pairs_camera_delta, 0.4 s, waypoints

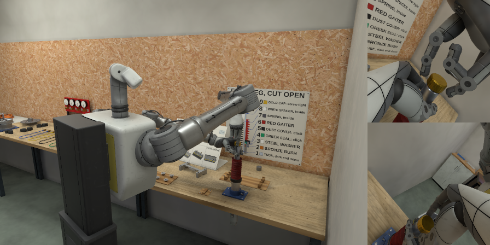R 279 101 1343, 0 97 25, -22 25 -94, 24, tips 14 23 134, 17 78 136, 7 47 80, -11 44 71. L 287 161 1344, 46 59 -66, -86 13 -49, 1, tips 16 -37 133, 18 -61 135, 7 -49 69, -11 -46 61. Base. Camera 741, 0 -97 -26

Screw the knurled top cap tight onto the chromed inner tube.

R: position x=+1 y=+1 z=+1 rotation rx=-0.1 ry=+0.1 rz=-0.2 grip=-9 thumb thumb_x=+1 thumb_y=+6 thumb_z=+0 index index_x=+0 index_y=-7 index_z=+0 middle middle_x=+0 middle_y=+0 middle_z=+0 ring ring_x=+0 ring_y=+0 ring_z=-1 | L: position x=+0 y=+0 z=+0 rotation rx=+0.0 ry=+0.0 rz=+0.0 grip=-1 thumb thumb_x=-1 thumb_y=-6 thumb_z=-2 index index_x=+1 index_y=+5 index_z=-1 middle middle_x=+0 middle_y=+0 middle_z=+1 ring ring_x=+0 ring_y=-1 ring_z=+0 | base forward=+0 left=+0 turn_left=+0.0
